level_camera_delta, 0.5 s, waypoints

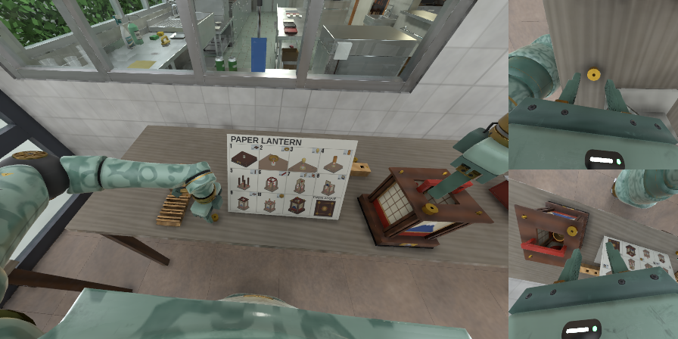R 390 287 194, 1 100 1, -90 1 -43, 46. L -147 564 269, 0 100 0, 29 0 96, 46. Base. Camera 1418, 0 77 64, 100 0 0

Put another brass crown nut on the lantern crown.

R500500500 L500530501501501500500 B500500500
